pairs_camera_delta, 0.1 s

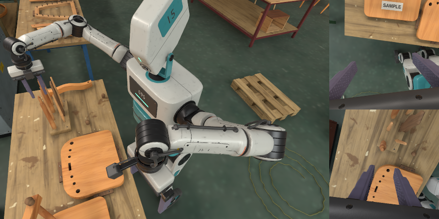R -621 -80 1000, -9 67 74, 82 -37 44, 44. L -49 228 588, -9 66 74, -62 -62 48, 128. Base. Camera 1111, 9 -67 -74

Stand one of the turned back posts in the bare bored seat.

R: position x=-23 y=-6 z=+25 rotation rx=-0.5 ry=+5.0 rz=+6.2 | L: position x=+0 y=+0 z=+0 rotation rx=+0.0 ry=+0.1 rz=+0.0 | base forward=+0 left=+0 turn_left=+0.0
